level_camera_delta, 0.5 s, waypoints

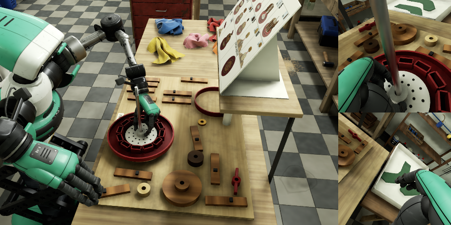R -208 504 344, 0 100 0, 99 0 -10, 96, tips 15 -12 123, 21 106 124, 4 106 125, -13 107 122, -28 104 102. L -108 760 763, -28 88 -38, -81 -1 58, 21, tips 16 -21 124, 15 -69 125, 7 -45 63, -10 -43 56, -22 -42 51. Base. Camera 826, -1 66 75, 100 1 0

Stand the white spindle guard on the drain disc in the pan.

R500500500 L570461538493481501510t500506500i500491500m500502508r500502506l500501504 B500500500
